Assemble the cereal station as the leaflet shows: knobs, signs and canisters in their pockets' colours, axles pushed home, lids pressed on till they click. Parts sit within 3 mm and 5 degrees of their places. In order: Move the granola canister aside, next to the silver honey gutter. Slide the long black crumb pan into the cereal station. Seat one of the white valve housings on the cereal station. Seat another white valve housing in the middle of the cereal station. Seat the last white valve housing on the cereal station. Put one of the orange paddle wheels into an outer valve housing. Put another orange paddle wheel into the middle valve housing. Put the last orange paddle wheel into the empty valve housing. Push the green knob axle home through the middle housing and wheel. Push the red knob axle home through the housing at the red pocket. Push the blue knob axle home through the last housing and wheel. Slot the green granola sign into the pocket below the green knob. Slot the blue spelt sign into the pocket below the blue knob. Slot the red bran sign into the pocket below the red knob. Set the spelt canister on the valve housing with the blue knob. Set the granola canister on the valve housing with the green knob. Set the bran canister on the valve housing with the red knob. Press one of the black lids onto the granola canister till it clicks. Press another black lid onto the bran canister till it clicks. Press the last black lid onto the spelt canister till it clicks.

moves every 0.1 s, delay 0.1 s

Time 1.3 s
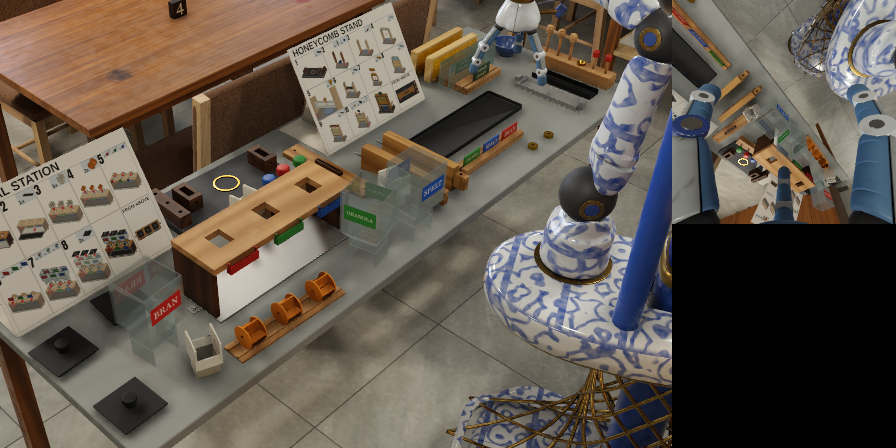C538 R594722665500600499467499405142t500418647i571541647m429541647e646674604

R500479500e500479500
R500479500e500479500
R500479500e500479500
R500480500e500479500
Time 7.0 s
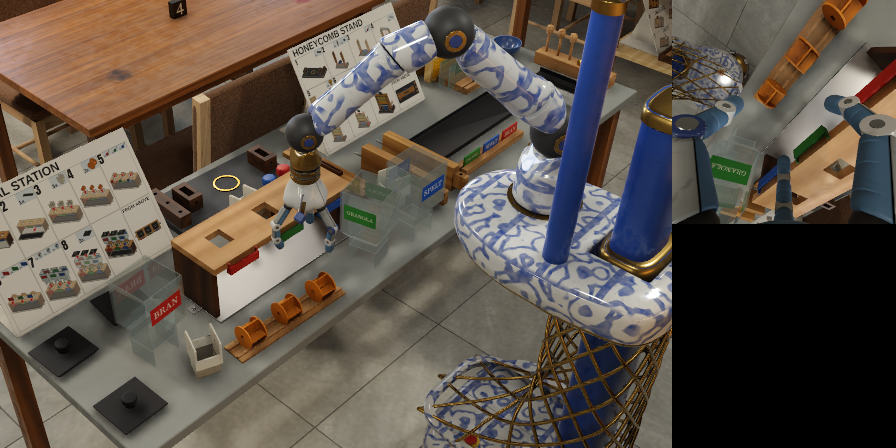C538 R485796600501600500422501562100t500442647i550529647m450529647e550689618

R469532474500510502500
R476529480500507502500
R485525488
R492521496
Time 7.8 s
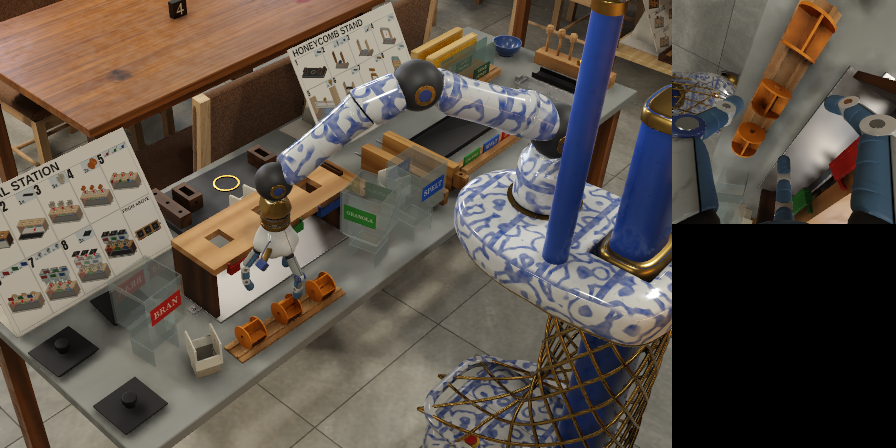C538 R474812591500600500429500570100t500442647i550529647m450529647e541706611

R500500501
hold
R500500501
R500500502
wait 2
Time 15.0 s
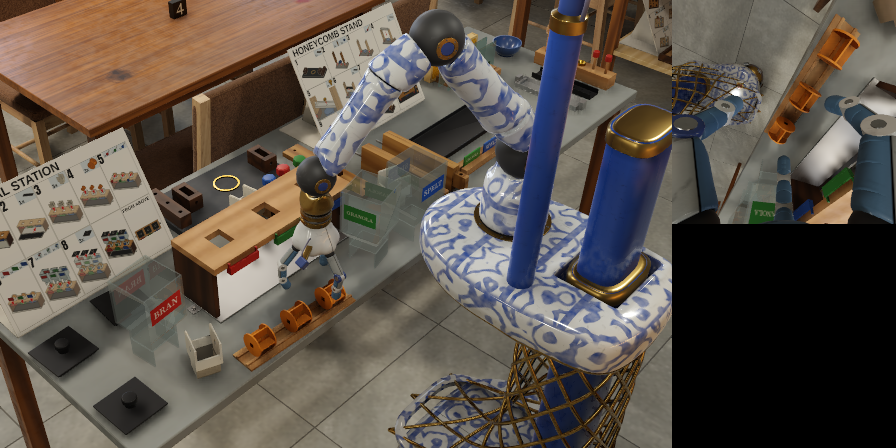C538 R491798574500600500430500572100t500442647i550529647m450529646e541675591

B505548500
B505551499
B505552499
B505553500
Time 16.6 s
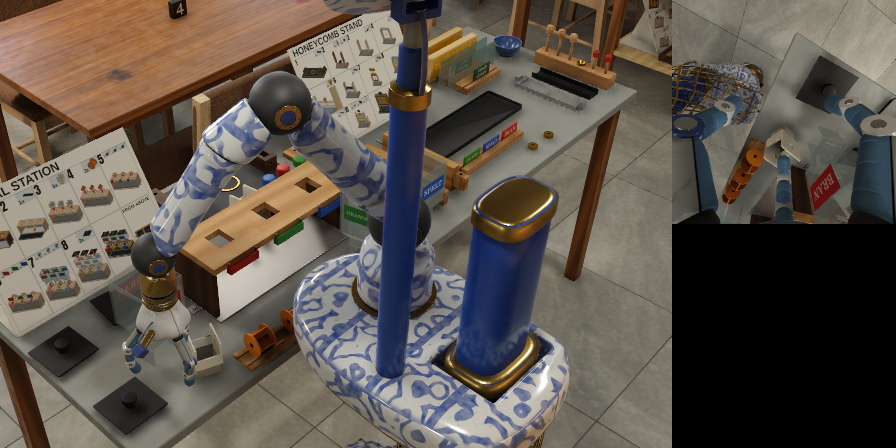C538 R426798518500600500431499572100t500442647i550529647m450529646e477675535

B503535500
B503532499
B503528499
B502524500
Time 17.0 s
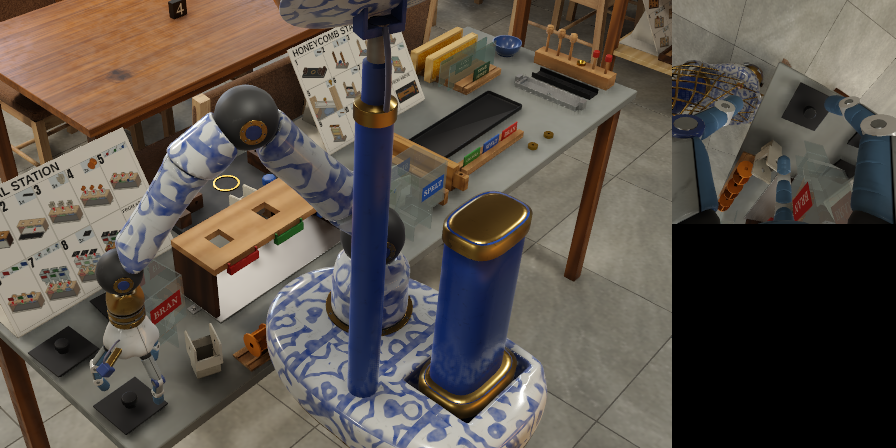C538 R415798508500600500431499572100t500442647i550529647m450529646e466675526

B502520500
B502516500
B501512500
B500508500
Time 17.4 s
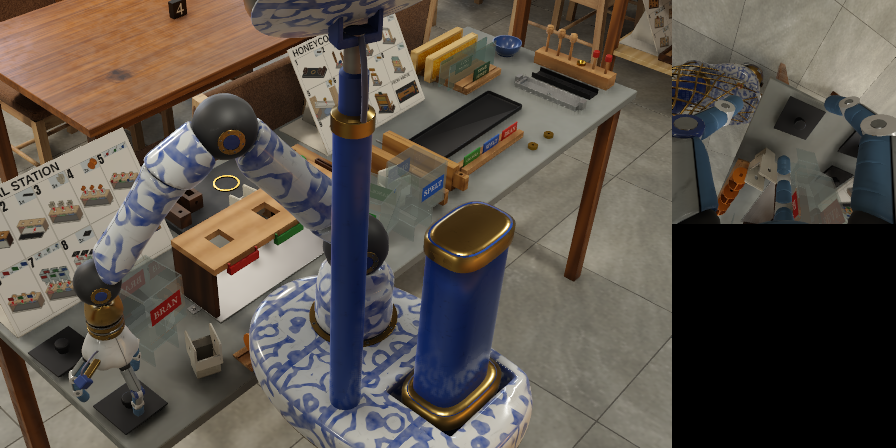C538 R409798503500600500431500572100t500442647i550529647m450529646e461675521

hold
hold
hold
R505496508t500495500i504502500m496503500
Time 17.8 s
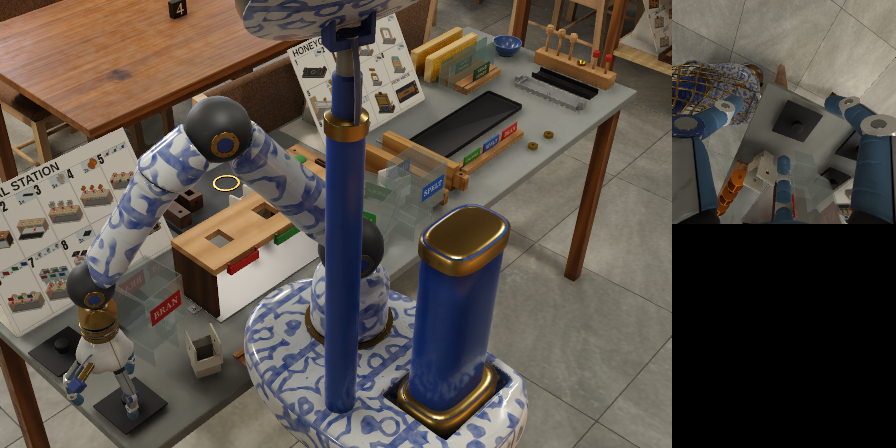C538 R408798502500600500431500572100t500442647i550529647m450529646e460675521

R511491518t500490500i509505500m491506500
R519486531t500485500i513508500m487508500
R524485539t500490500i511506500
R528484545t500493500
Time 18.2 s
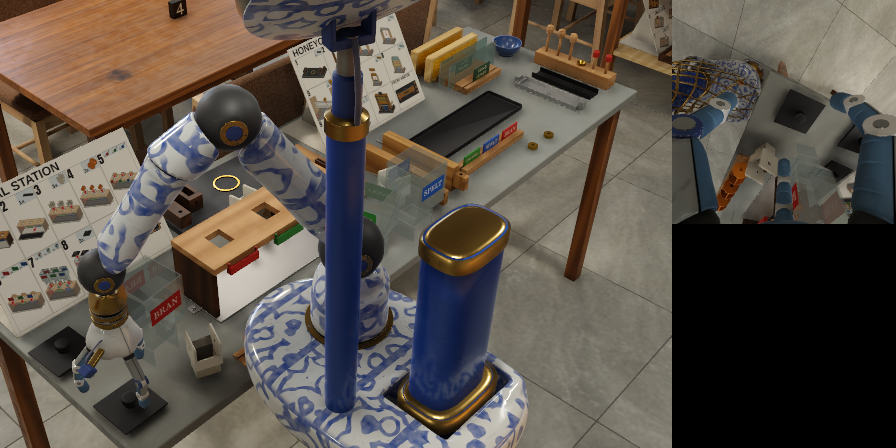C538 R414794512499600500431499572123t500430647i560535647m440535647e468669527

R532482550
R535482552
R537483552m499500500
R537485551
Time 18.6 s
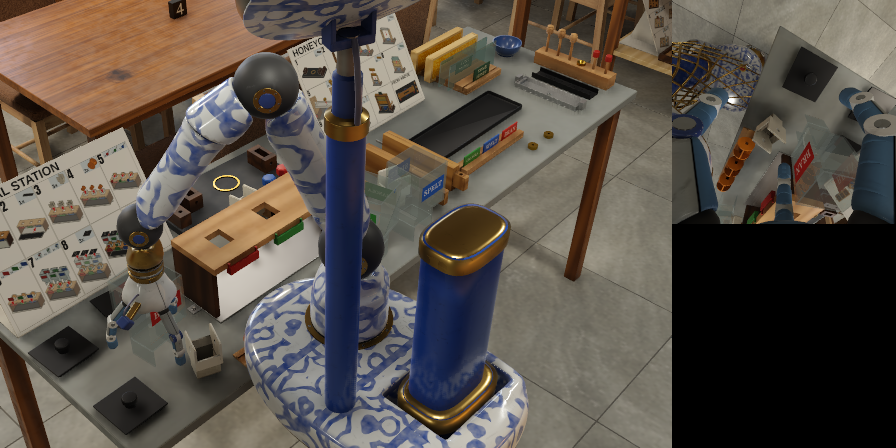C538 R427787533499600500431499572132t500426647i564537647m437537647e483661536

R538486552
R539487551501502498500
R539487550501504498500
R540488550501509499500
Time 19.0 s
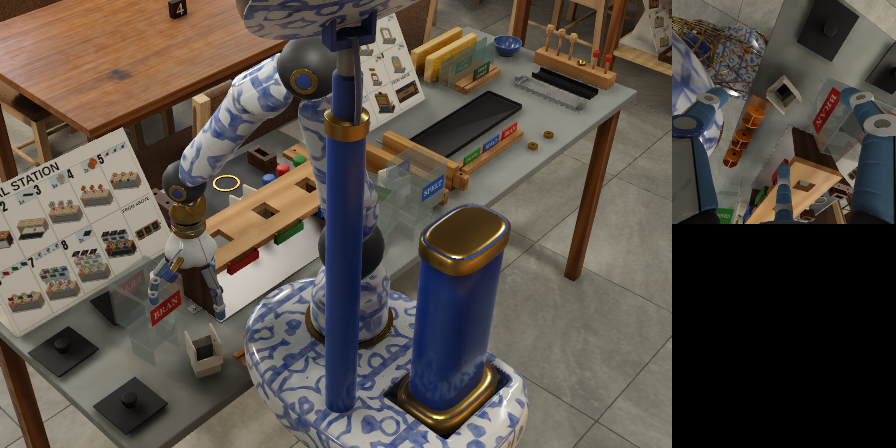C538 R443781554499600500432500573132t500425647i564537647m436537647e498658539

R541489550501514499500
R542490549501514499500
R542491549501511498500
R543492549501507498500
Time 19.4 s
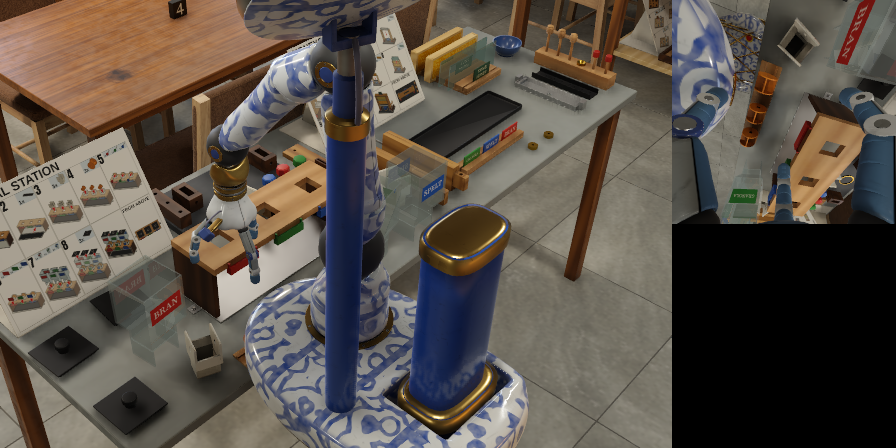C538 R459776575498600500445500584132t500425647i564537647m436537647e507657539

R544493549
R544494548
R545494547
R545495547500500499500
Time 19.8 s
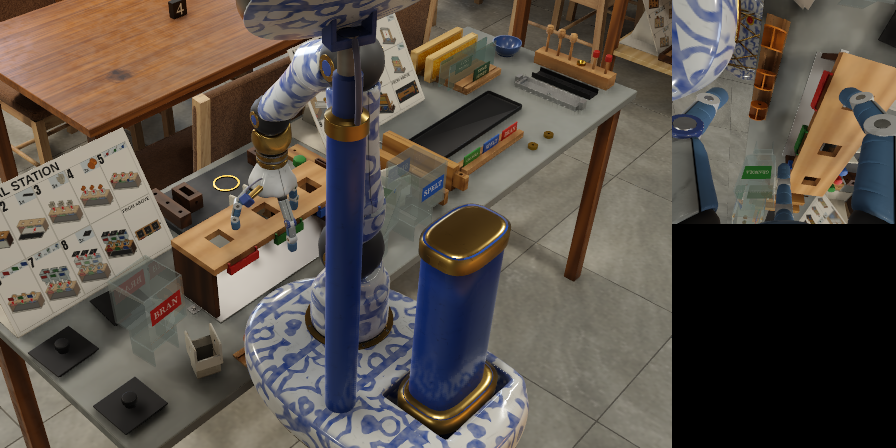C538 R477773596499600500449500586132t500425647i564537647m436537647e508657542

R546496546
R547497546
R547498545
R548499546
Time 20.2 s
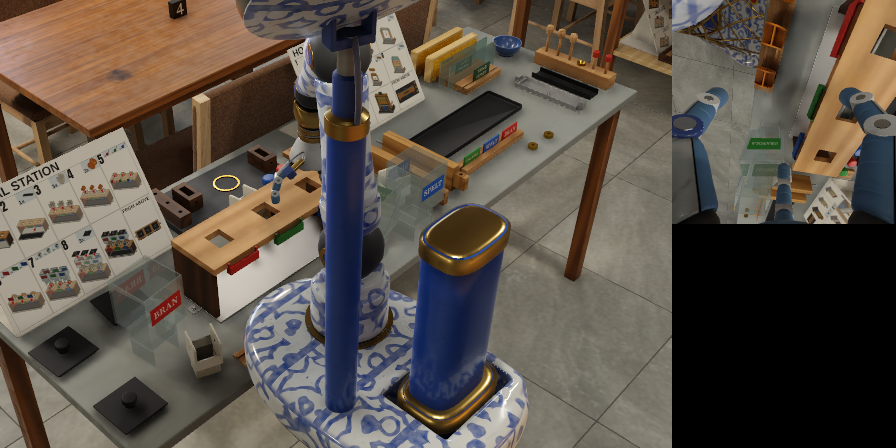C538 R496772615498600499449500586132t500425647i564537647m436537647e501659553

R547499544
R543499540
R538500534
R531502527
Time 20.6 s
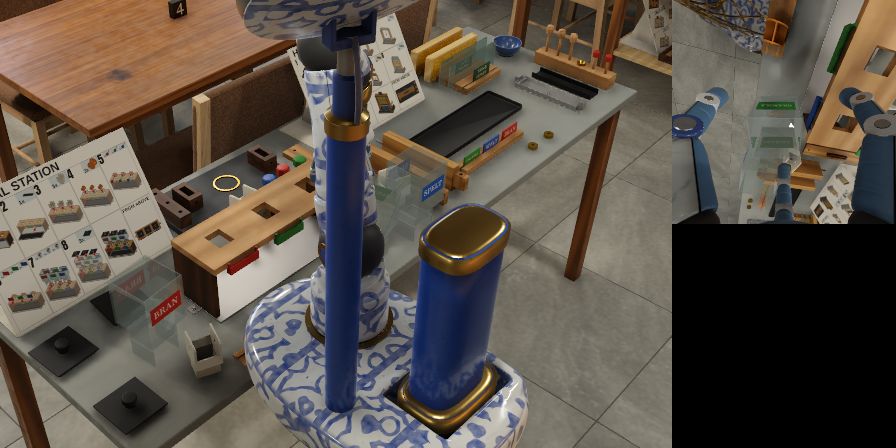C538 R515772633499600499449500586132t500425647i564537647m436537647e499664569

R523504521
R514509513
R506513506
R501509502
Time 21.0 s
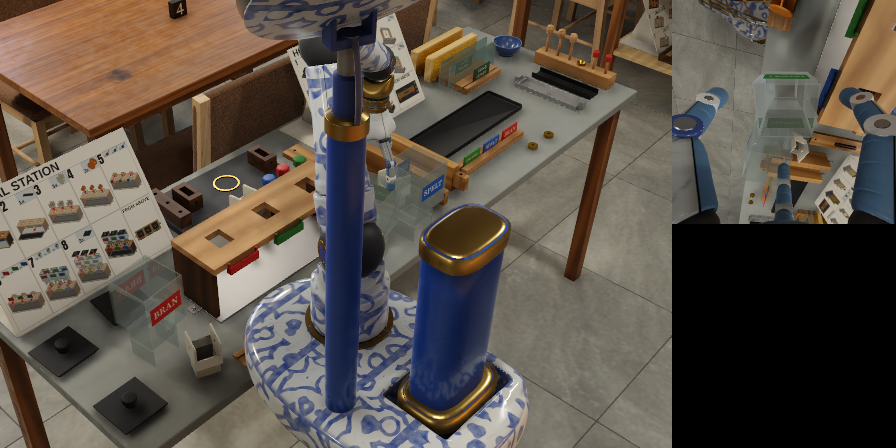C538 R523775640499600499449500586132t500425647i564537647m436537647e499668576

R500504500
hold
hold
R500499500
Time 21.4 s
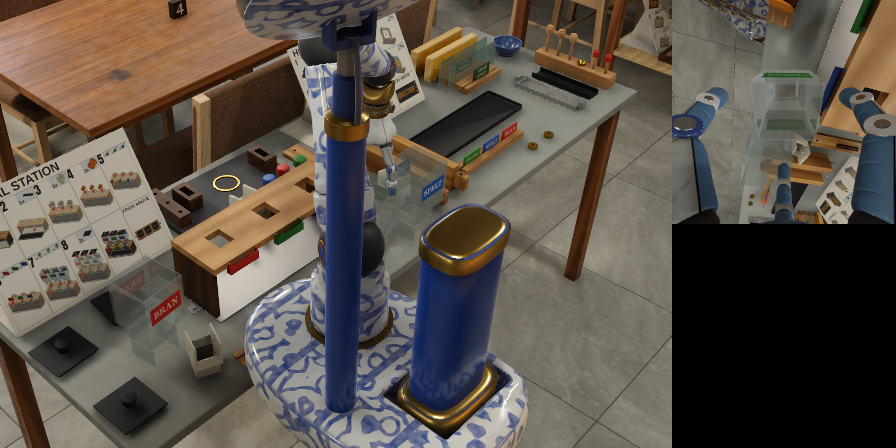C538 R523776640499600500449500586132t500425647i564537647m436537647e499668577

hold
hold
R500499499
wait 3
R499509501
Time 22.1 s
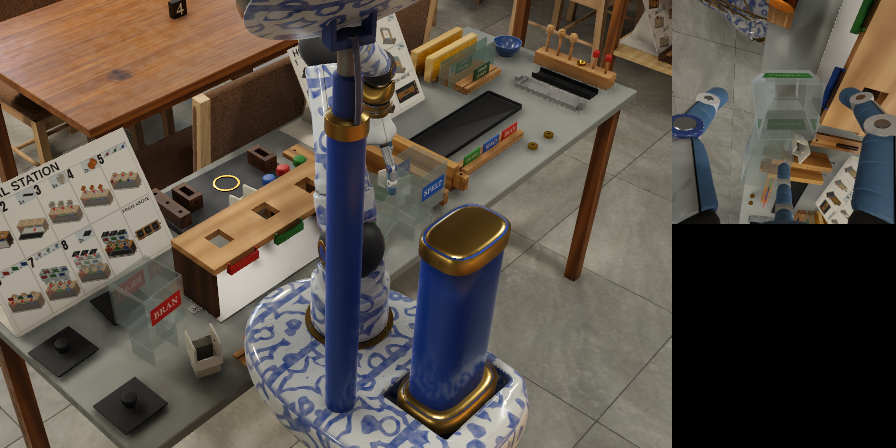C538 R523776640499600500449500586132t500425647i564537647m436537647e499668576

R498518502500501500500
R497522503
R498524502500501500500
R499525501e494511515
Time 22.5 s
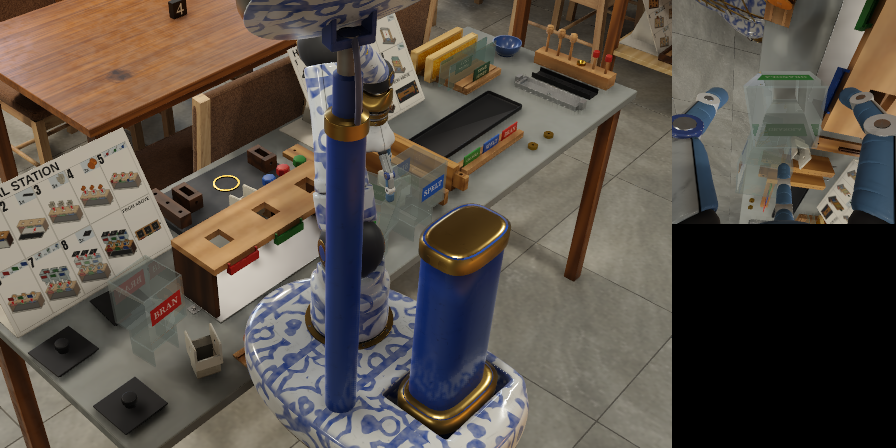C538 R522783641500600500450500586132t500425647i564537647m436537647e498672582

R499524501e495510514
R499520500
R500515499
R500508500
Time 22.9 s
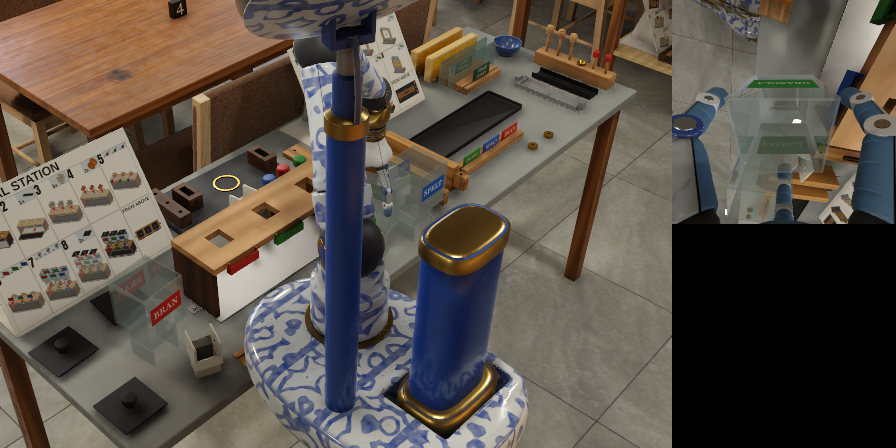C538 R522793641500600500450500587132t500425647i564537647m436537647e497675587

R500503500
hold
hold
Rt500503500i498499500m503499500
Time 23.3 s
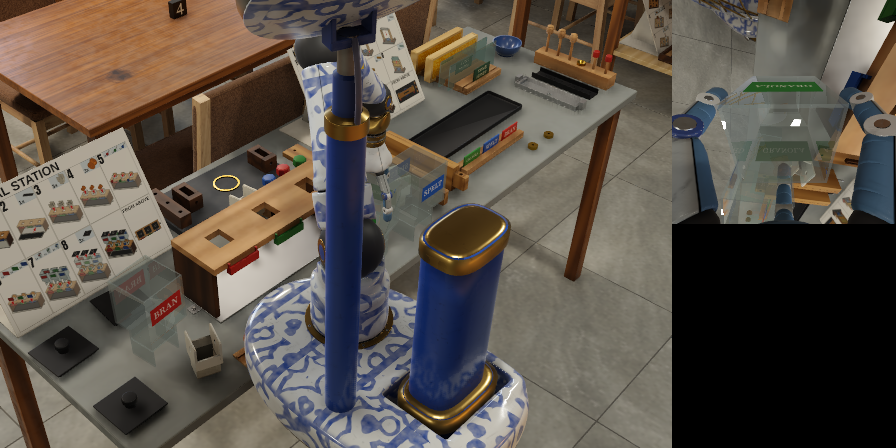C538 R522794641500600500450500587132t500425647i564537647m436537647e497676587

Rt500505500i496498500m504498500
Ri496498500m504498500
Rt500503500i496498500m504498500
Rt500502500i496498500m504498500
Ri496498500m504497500
Rt500502500i496498500m504497500
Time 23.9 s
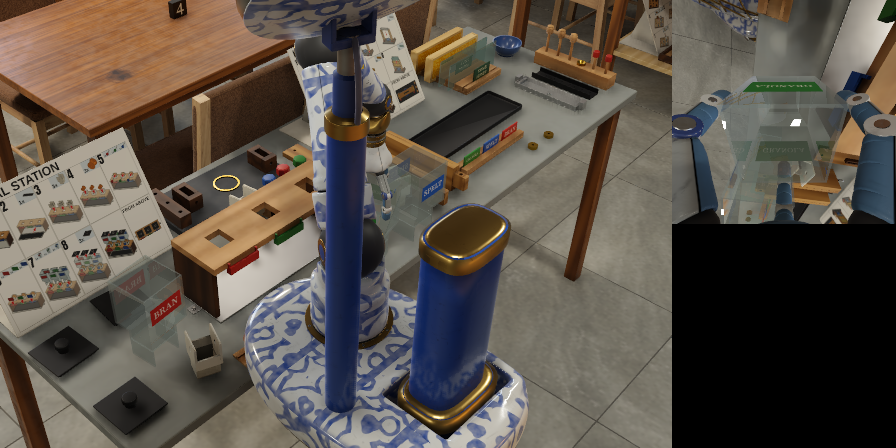C538 R522794641500600500450500587117t500432647i557533647m443533647e497676587

Rt500503500i496498500m504497500
Rt500503500i496498500m505498500
Rt500500499i499500500m501500500
Rt500509501i487492501m513493501
Rt500520501i474485499m526485499
Rt500528500i465479496m536479496
hold
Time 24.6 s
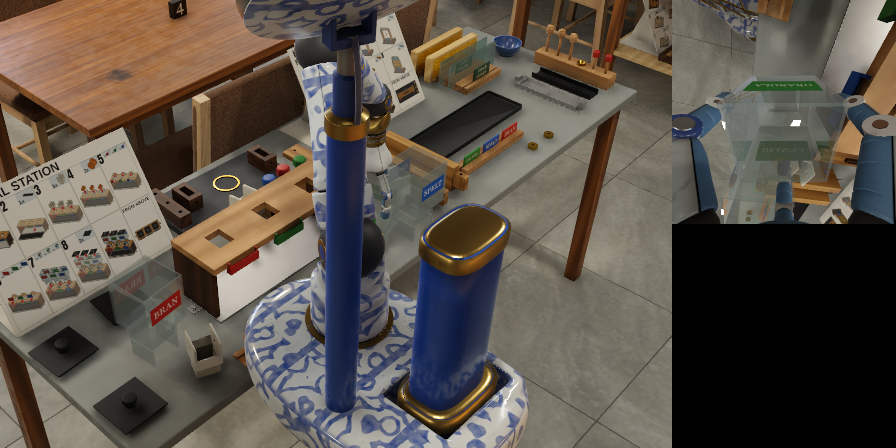C538 R522794641500600500450500587108t500436647i553532647m449529647e497676587

Ri466478495m531483495
Ri467477495
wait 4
R500501500i467475495
hold
hold
R500489499
R500476498
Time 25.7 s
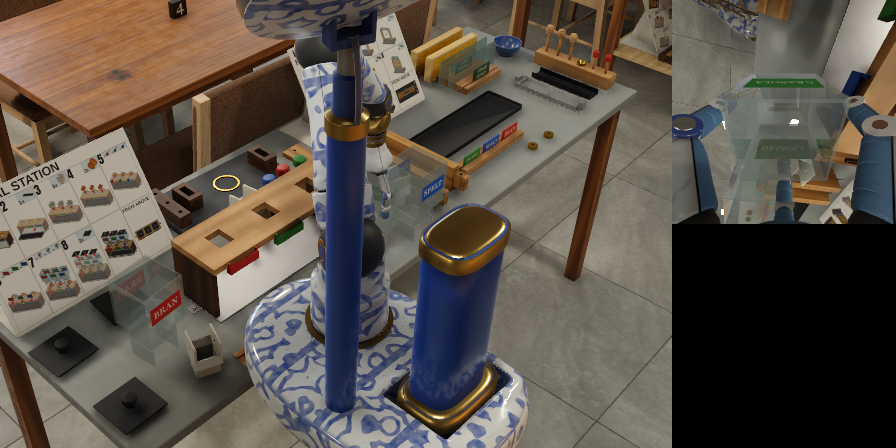C538 R522793641499600500450500587107t500436647i554532647m450529647e497675586

R501461494i468475495m530484496
R503450490
R505441491
R507435497500501499500
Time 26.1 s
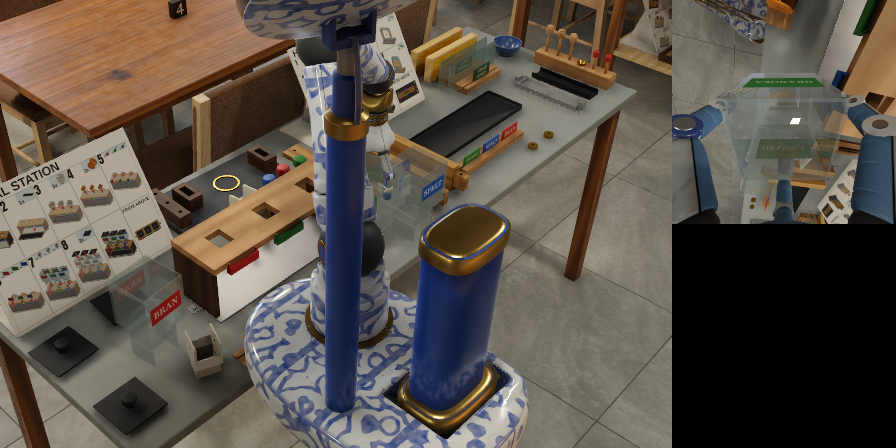C538 R523773638499600500450499587107t500436647i554532647m450529647e499666573

R509434506
R510437514
R512441523499500500500
R513447529i468474495
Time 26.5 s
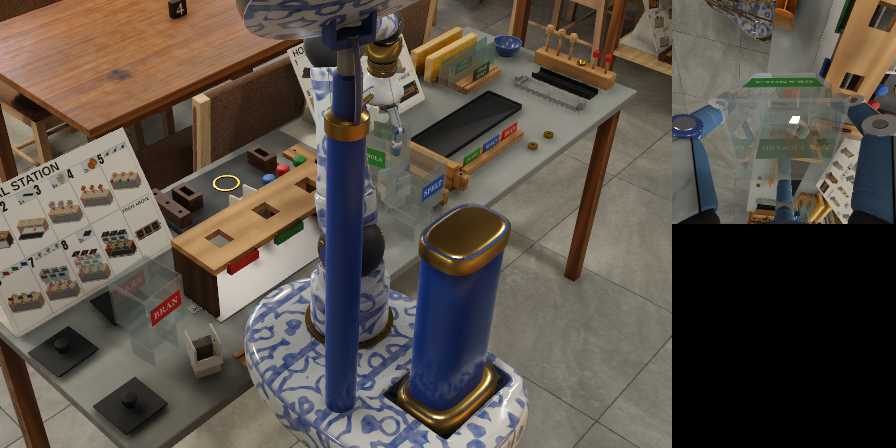C538 R527746643500600500450500587107t500436647i554531647m450529647e502664568

R512457530
R510466527
R508476522
R506484517t501526499m528483495
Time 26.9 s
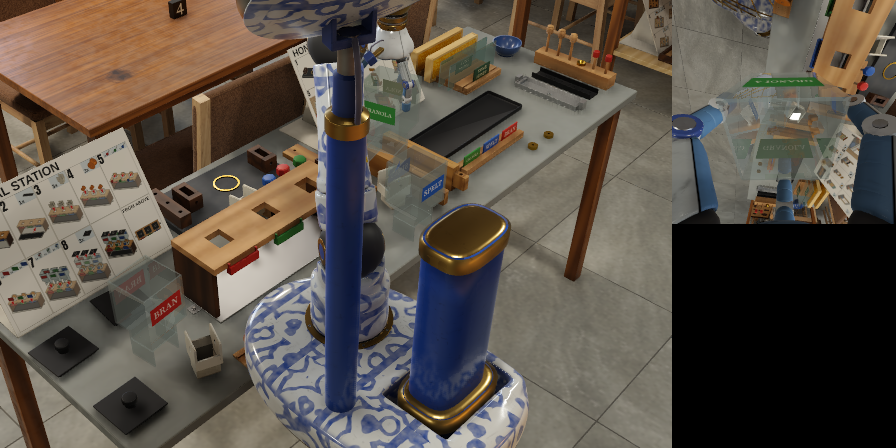C538 R531732655500600499450500587107t500436647i555531647m451529647e503669578

R503491509
hold
R500499500t501526499m527483496
hold
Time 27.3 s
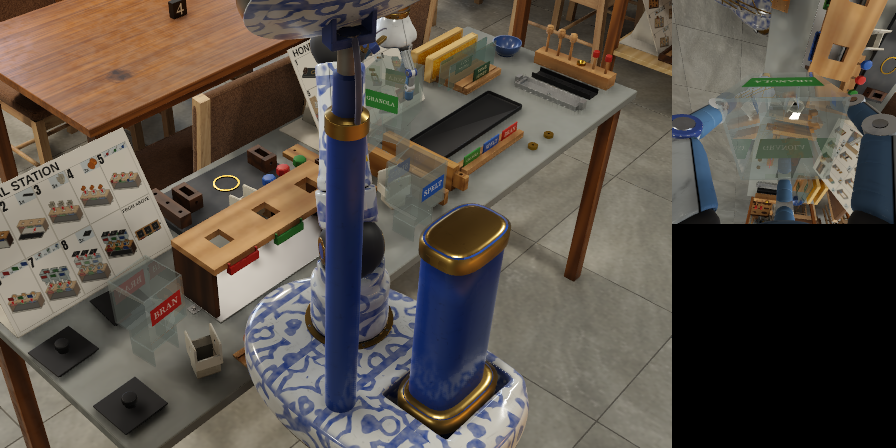C538 R531730657500600500450500587107t500436647i555531647m451529647e504670580

hold
B500498500
Rt501527499i466475495m526484496 B499495500
B499491500
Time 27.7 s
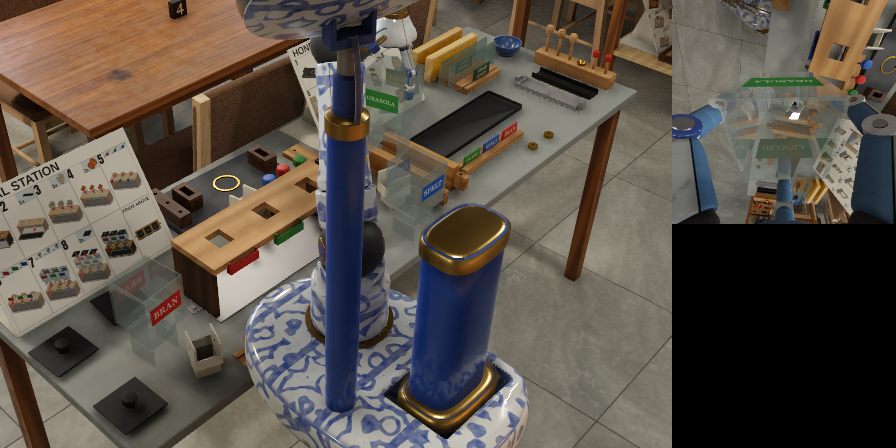C538 R532730658500600500450500587107t500436647i555531647m451529647e505670581

B499486500
Rt501526499i467475495m525484496 B499482500
B498478500
B497475500
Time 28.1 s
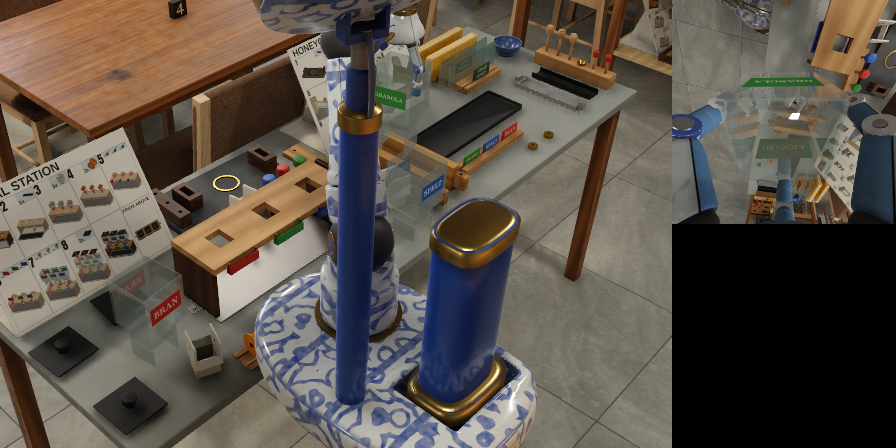C538 R537730663500600500450500587107t500436647i555531647m451529647e510670586

Rt501527500i466474495 B497471500
B497467500
Rt501527500m524484497 B497464500
Rt501527500i467475495 B497461500
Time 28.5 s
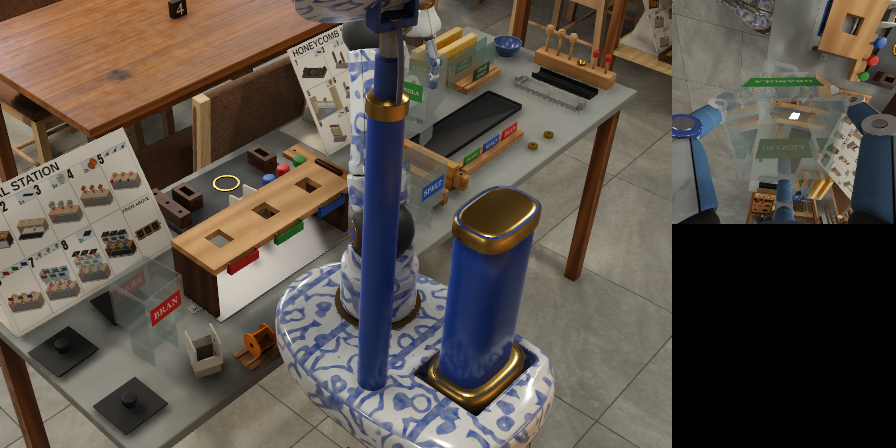C538 R548730672500600500450500587107t500435647i555531647m451529647e520670595

Rt501527500 B496458500
Rt501527500i466474495m524485497 B496456500
Rt501527499i466474494 B496453500
Rt501527500m523485497 B495451499
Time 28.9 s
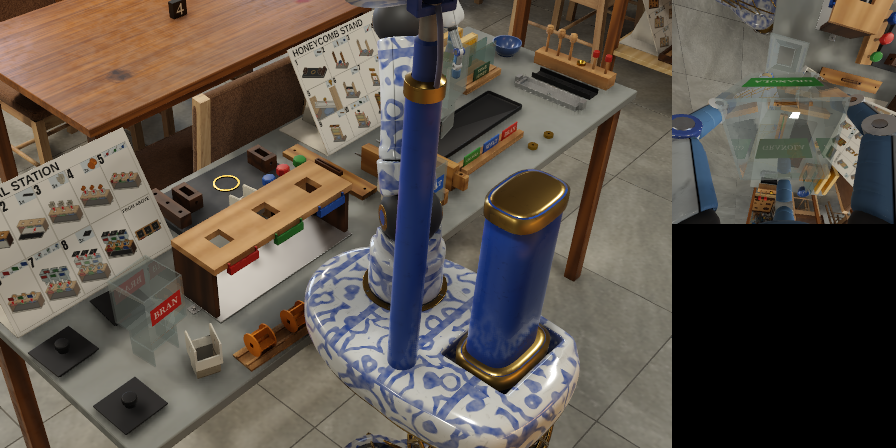C538 R562730684500600500450500587107t500435647i555531647m451529647e534670607

Rt501527500 B495449499
Rt501527500i467474495 B495447500
Rt501527500 B495446500
Rt501527499m522485497 B495445500
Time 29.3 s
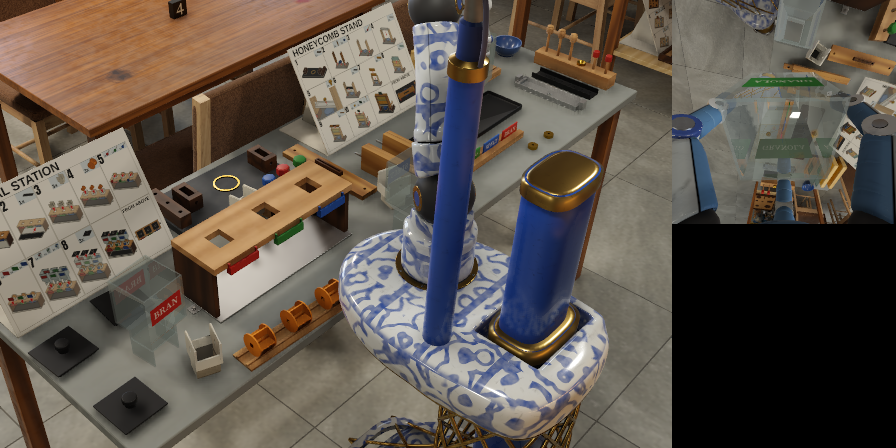C538 R579730699500600500450500587107t500435647i555531647m450529647e551670622

Rt501527499 B495446500
Rt502527499i466474494 B495445500
Rt502527499 B495444500
Rt502527499 B495445500
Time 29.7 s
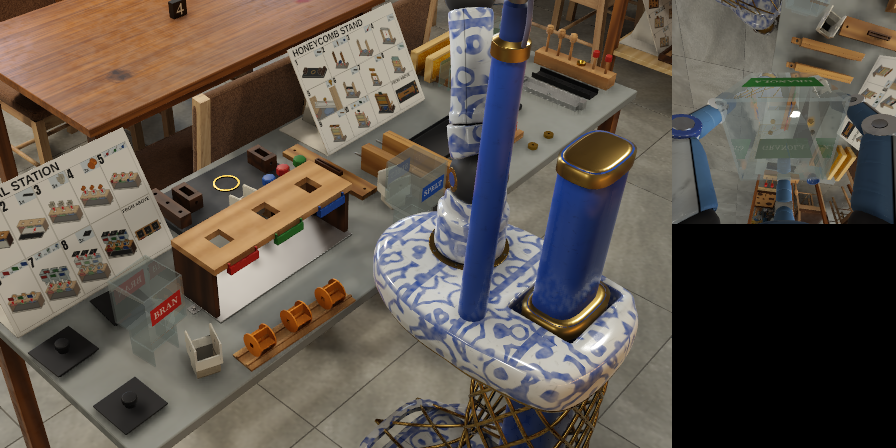C538 R597730714500600500450500587107t500435647i554531647m450529647e569670638

Rt502527500 B495445500
Rt502527500m521486498 B495447499
Rt502527500 B495447499
Rt502527500i467474495 B495450500
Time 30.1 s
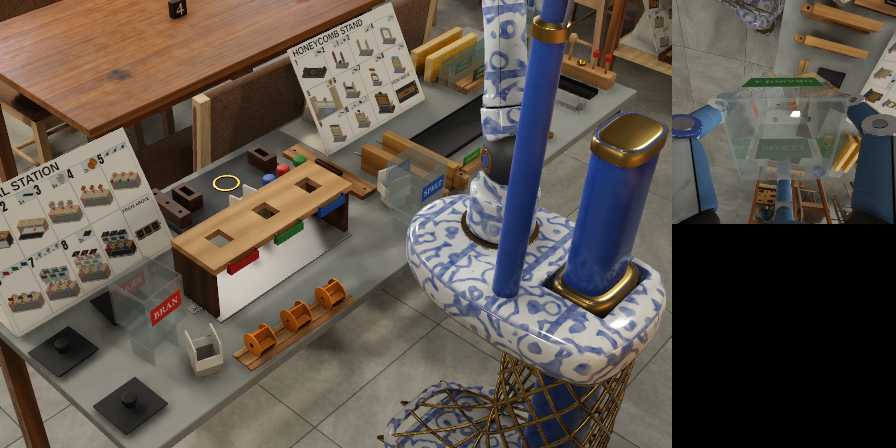C538 R614730729500600500450500587107t500436647i554531647m450529647e586670653

Rt502527499i467473494 B496450500
Rt502527499 B496454500
Rt502527499 B496456500
Rt502527500m520486498 B496458500
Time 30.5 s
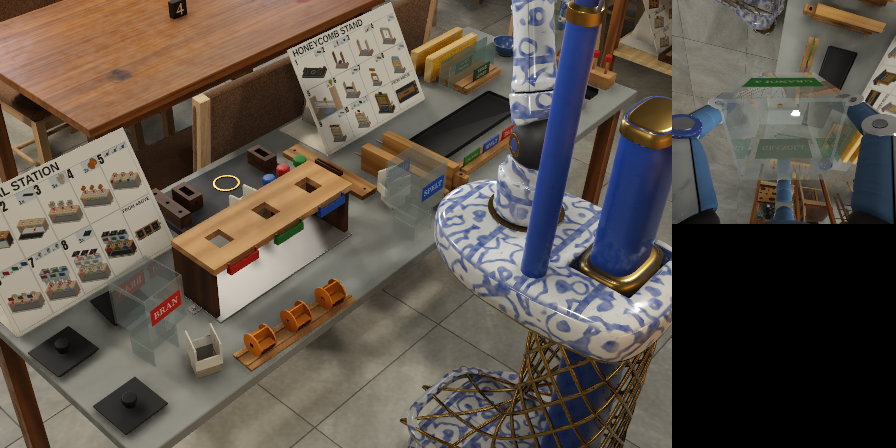C538 R629730743500600500450500587107t500436647i554531647m450529647e602670666

Rt502527500 B496461500
Rt502527500 B497464500
Rt502527500 B497468500
Rt502527500 B497471500
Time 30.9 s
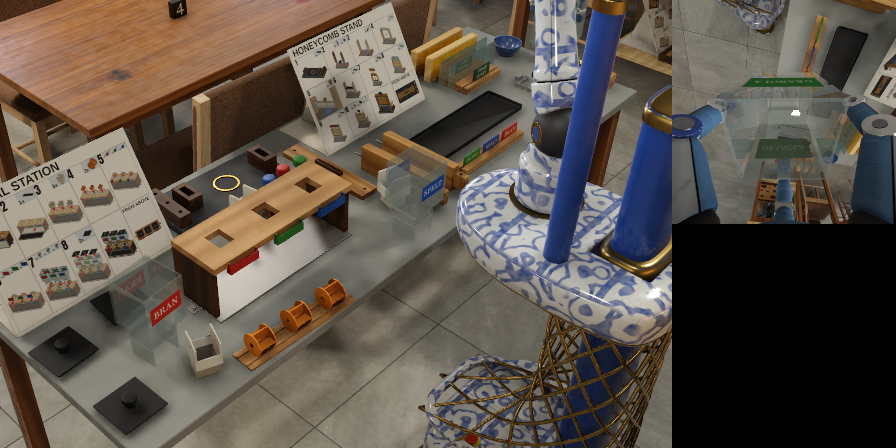C538 R641730753500600500450500587107t500435647i554531647m450528647e613670676

Rt502527500 B498474500
Rt502527499i467472494 B498478500
Rt502527499 B498482500
Rt502527500m520487498 B499486500
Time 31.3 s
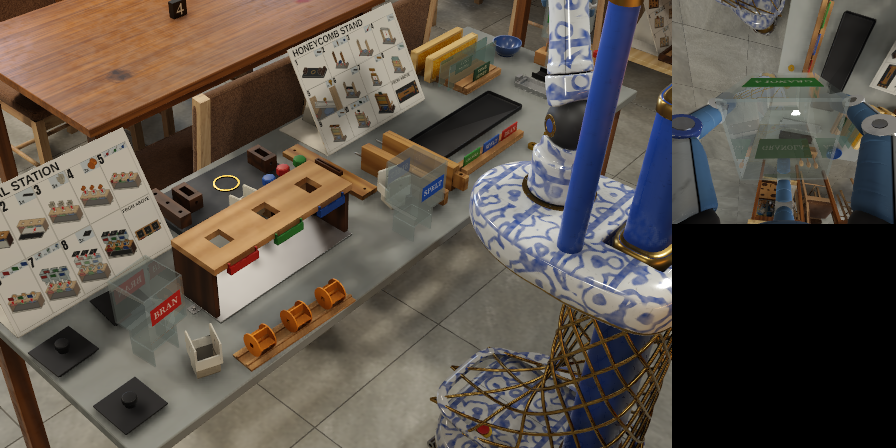C538 R648730759500600500450500587107t500435647i554531647m450528647e621670683

Rt502527500 B499491500
Rt502527500i468472495 B499495500
Rt502527500
Rt502527500
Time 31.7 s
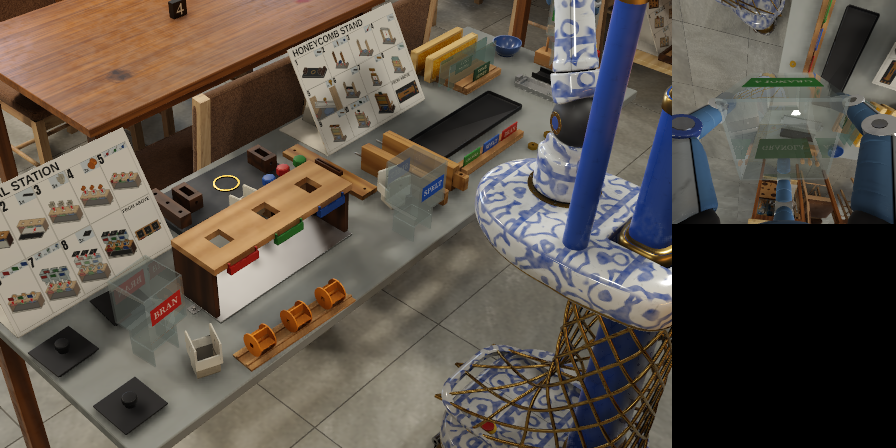C538 R651730761500600500450500587107t500435647i554531647m450528647e623670684

Rt502527500
Rt502527500
Rt502527500
Rt502527500m519487498
Rt502527500
Rt502527500i469472495
Rt502527500
Rt502527500
R500500500t502527500m519488498
R503506504500496500500t502527500
